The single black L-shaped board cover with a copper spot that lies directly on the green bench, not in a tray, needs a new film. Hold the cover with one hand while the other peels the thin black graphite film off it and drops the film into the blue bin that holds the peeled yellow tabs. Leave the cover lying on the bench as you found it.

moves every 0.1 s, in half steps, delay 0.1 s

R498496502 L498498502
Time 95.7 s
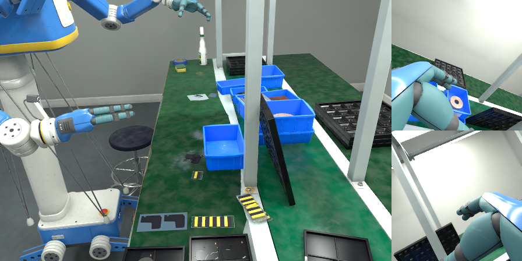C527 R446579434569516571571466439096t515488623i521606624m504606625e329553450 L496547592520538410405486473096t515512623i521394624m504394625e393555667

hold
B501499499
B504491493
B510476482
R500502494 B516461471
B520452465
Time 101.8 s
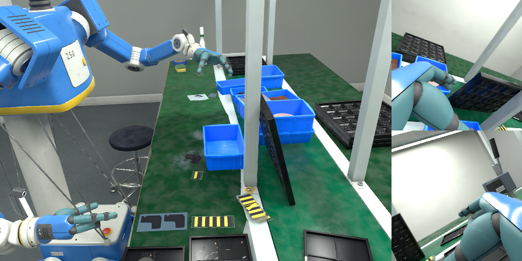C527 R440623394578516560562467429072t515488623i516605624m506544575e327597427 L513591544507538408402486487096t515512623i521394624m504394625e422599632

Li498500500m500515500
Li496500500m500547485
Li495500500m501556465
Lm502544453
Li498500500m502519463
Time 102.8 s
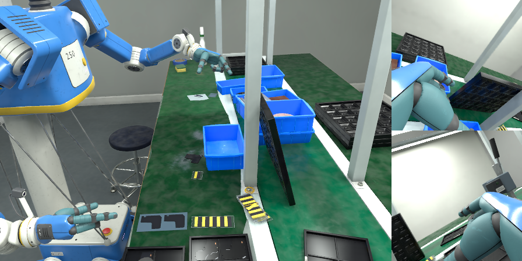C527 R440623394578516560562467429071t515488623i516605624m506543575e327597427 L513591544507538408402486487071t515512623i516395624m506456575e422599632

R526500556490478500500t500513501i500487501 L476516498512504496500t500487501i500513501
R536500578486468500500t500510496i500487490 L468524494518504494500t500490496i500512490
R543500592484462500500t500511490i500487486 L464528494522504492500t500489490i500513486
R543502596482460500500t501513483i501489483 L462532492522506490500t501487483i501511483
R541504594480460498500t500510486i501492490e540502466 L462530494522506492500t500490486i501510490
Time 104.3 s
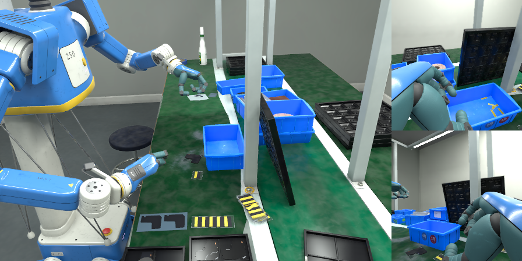C527 R464629451516551584584448515024t516520606i516574607m506543575e357595407 L491613540508575434400508497015t517475606i518434606m506456573e414601635

R532506574470468492500m500500499e576496484 L472528494520504492500m500500501
R530506572470470490500 L472528494520504492500
R530506572470472490500 L472530494520504492500
R528506568470472488500t501500500 L472530494520506492500
R528506568468472488500 L474530494520506492500
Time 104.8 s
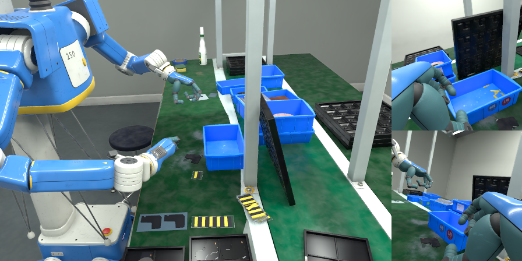C527 R471632469500571570570450550025t516519606i516574607m506543574e379593403 L485622538511585449401515503018t517476607i517430607m506456574e411604633

R526508566466474488500 L476528496520506492500
R526508566466476488500 L476530496520504492500
R524508564468476486500t499500500 L474528494520504492500
R522508562468476484500 L476528494520504492500
R520512560466478484500 L476528494520506492500e502506492
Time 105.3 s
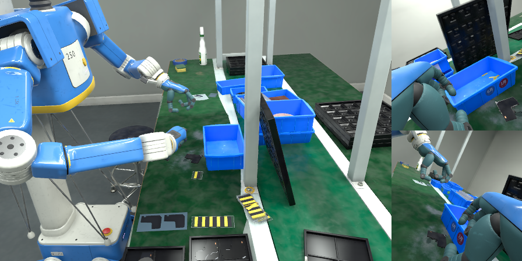C527 R477635482496586551554459573024t517519606i516574607m506543574e394590403 L480629537515591461402520509018t517476607i517430607m506456574e410606632

R520512560464480484500e572488518 L478530496520506492500
R520512560466482482500 L478530496520506492500
R518510558466482480500 L478530496520504492500
R516512554466482480500 L478530494520504494500
R516514552466484478500 L480530494520504492500
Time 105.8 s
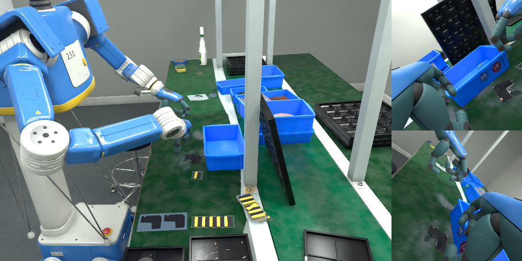C527 R483639496505597522534478591024t516519606i516574607m506543574e414587408 L475637536520596478405524518018t517476607i517430607m506456574e409609629

R514516552466486478500 L482530494520504492500
R514516550464488476500 L480530496520504492500
R512514544468488478500 L482526496516504494500
R508510534476492482500 L486520496514504494500
R504506522484494488500 L492512498
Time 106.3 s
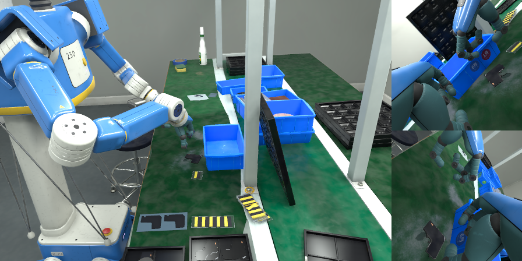C527 R487644506521598498522497597024t516519606i516574607m506543574e425588417 L471644536525597491407526525018t517476607i517430607m506456574e408612625

R500502510
hold
hold
hold
hold
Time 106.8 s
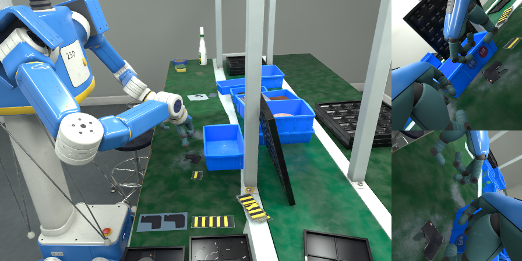C527 R487644507523597495521500598024t516519606i516574607m506543574e426589418 L471645536525597493407526525018t517476607i517430607m506456574e408612625

R498496498 L498496500
hold
hold
L498496500
R498496500
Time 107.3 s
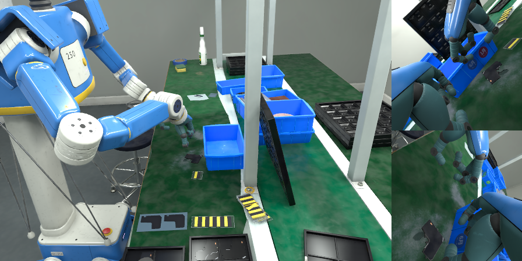C527 R487644507523597495521500598024t516519606i516574607m506543574e426588418 L471645536525597493407526525018t517476607i517430607m506456574e408612625

hold
hold
R496510506500500502500
R494526512502502506500t500501500i500498500
R490546518502502510500t500500501i500500501
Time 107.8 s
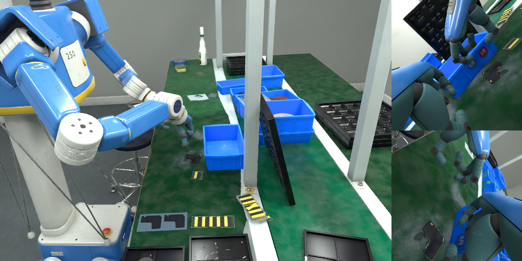C527 R486646507522597495522500598024t516520606i517574607m506543574e426590419 L471645535525597493407526525018t517476607i517430607m506456574e408612625

R490556522504502512500
R490552520502502512500i500501500
R492540516502502510500
R494518510
R496506504
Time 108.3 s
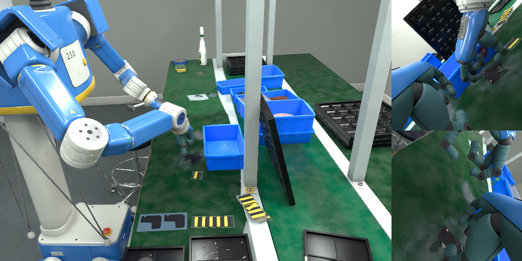C527 R484657511513599496523501597024t516519607i517574608m506543574e426595424 L471645536525597493407526525018t517476607i517430607m506456574e408612625

Rt500500499
hold
hold
hold
R500510504e504500504
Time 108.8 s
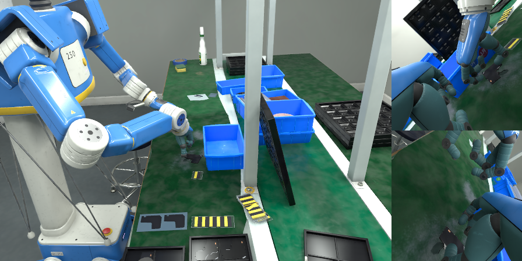C527 R484657511513599496523500597024t516520606i517574608m506543574e426595424 L471645536525597493407526525018t517476607i517430607m506456574e408612625

R500522508502500500500
R500526508
R498520504
R498516500
R498516500
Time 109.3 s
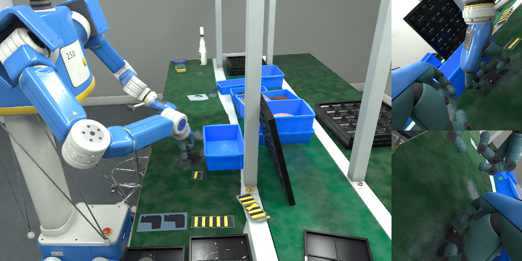C527 R484662512513599497523500597024t516520606i517574608m506543574e426597426 L471645536525597493407526525018t517476607i517430607m506456574e408612625

R498512500
R498510500
hold
hold
R498508498498500500500t501511501i501490502
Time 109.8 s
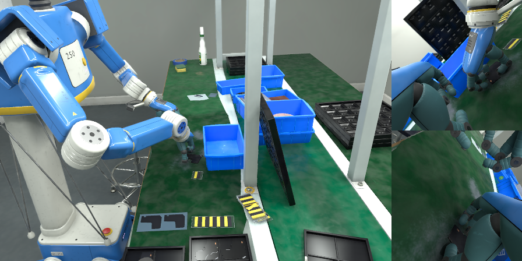C527 R485664513514599498523499597024t516520606i517573606m506543574e426597427 L471645536525596493407526525018t517476607i517430607m506456574e408612625

hold
Rt501508500i500495501
R496510494t500500499i500498499m500500499
Rt500500498i500498498m500500497
Rt500501499i500496499
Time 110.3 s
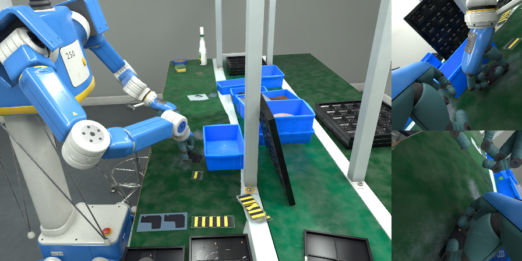C527 R485664513514599498523499597014t517527606i517569607m506543573e426598427 L471645536525596493407526525018t517476607i517430607m506456574e408612625

Rt501502499i501495499m500500497
Rt501503500i501494500m500500497
Rt501504499m500500497
Rt501505499i501493499m500500497
Rt501506499m500500497
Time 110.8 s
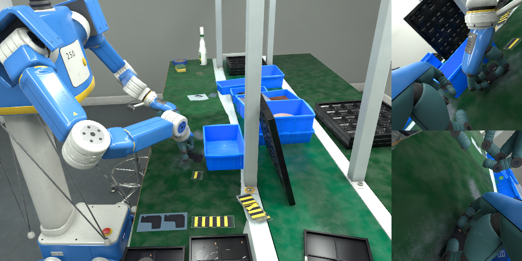C527 R485664513514599498523499597014t517527606i517568606m506544568e426598427 L471645536525596493407526525018t517476607i517430607m506456574e408612625

Rt501506498i501492498 L498498498502500500500
Rt501507498i501491498m500501498
Rt501508498m500501498
R496506494t501508497i502490497
R494504494 L500498500
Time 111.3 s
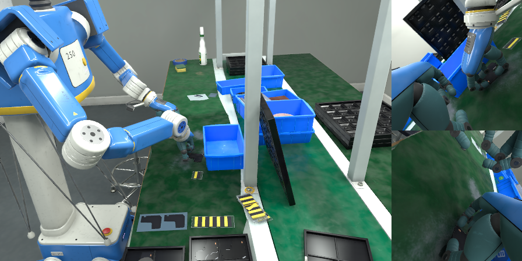C527 R485664513514599498523499597014t517527606i517568607m506545565e426598427 L471645536525597493407526526018t517476607i517430607m506456574e408612624

R494500496t501509497i502489497m500500499
R488498498
R482498500
R472498504
R466500508
R464500510
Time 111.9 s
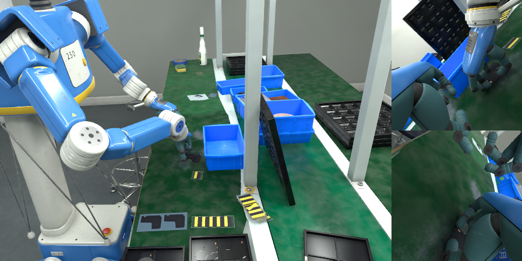C527 R482663513514599497523500597014t517527607i518567608m506545564e424598426 L471645536525597493407526526018t517476607i517430607m506456574e408612625

R468500508t501511496m500501499
R474500506e494502496
R484500504t501508497i501492497m500500499
R490500502t500503499i500497499m500499500
Rt500499500i500501500m500499501
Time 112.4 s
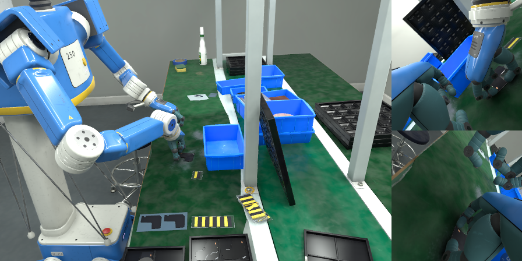C527 R476663515514599497523500597014t517527607i518567608m506545563e422599425 L471645536525597493407526526018t517476607i517430607m506456574e408612625

Rt500496501i500503500
Rt500494500i500506500
Rt499492501i499508500m500499505
Rt500493501i499508501m500500506
Rt499495500i498506501m500500506
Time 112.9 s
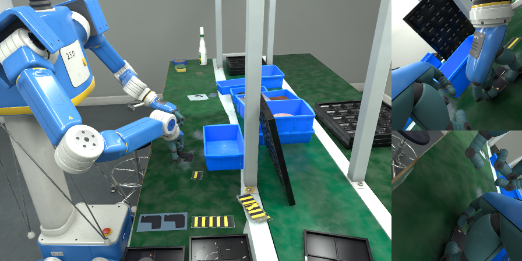C527 R475663515514599497523500597022t516521607i517572607m506544566e422599425 L471645536525597493407526526018t517476607i517430607m506456574e408612625

Rt500496499m500500506
R500498500
R500494500t500502499i500499500
R500488500t500506499i500496499m500500499
R500480500t500508498i501493498m500500497
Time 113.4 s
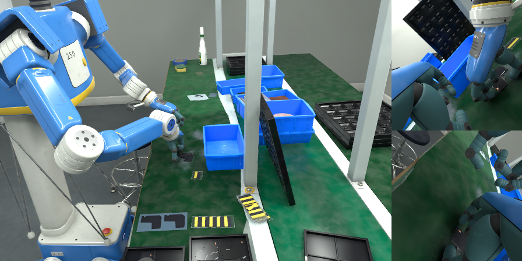C527 R475663515514599497523500597027t516517606i516575607m506543573e422599425 L471645536525597493407526526018t517476607i517430607m506456574e408612625

R498480498500492498500t501508499i501493498
R498482496502482498500t500498501i499502501m500500502
R498486492502472496500i499505502
R498486490502466496500i499505502
R498486488502462496500
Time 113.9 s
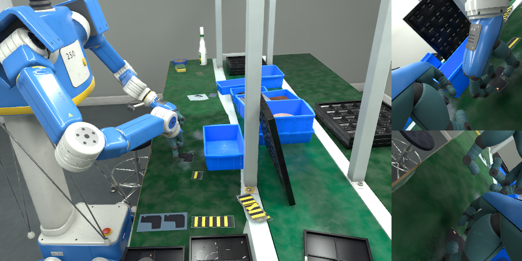C527 R475660514516599500511499599022t516521606i517573607m506543573e424595422 L471645536525597493407526526018t517476607i517430607m506456574e408612625

R498486488502460496500m500500501
R500488486502460496500
R500490486502460496500
R504490488502460496500 L498498498
R502490488502460496500 L498500496
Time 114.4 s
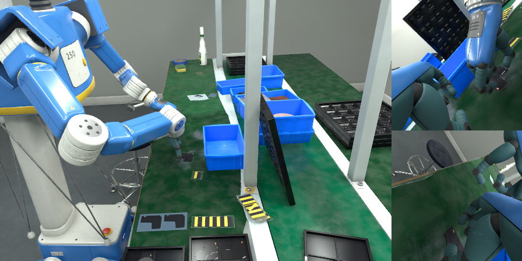C527 R476657511518598507478497598024t516520607i516574608m506543574e428590422 L471645536525597493407526526018t517476607i517430607m506456574e408612624

R504492490504458496500 L496504492500500502500
R504492488504458496500 L496506488500502504500
R504494488502460496500 L496508482e514504486
R506496488502460496500 L496510480502502504500
R506496490502460496500 L496514478502500504500
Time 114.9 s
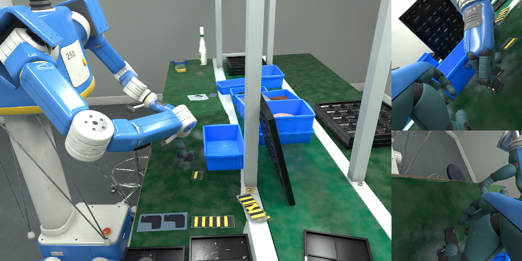C527 R477656509517597515448496585024t516520607i516574608m506543574e432589425 L470647533523597493407524526018t517476607i517430607m506456574e410613622

R506496492502460496500 L498514474502500506500
R506498492502460494500 L500516472502500506500
R506500492502460494500 L500516470502502506500
R508500492502460496500 L502518470502502506500
R508500494502460496500 L502518468502502506500
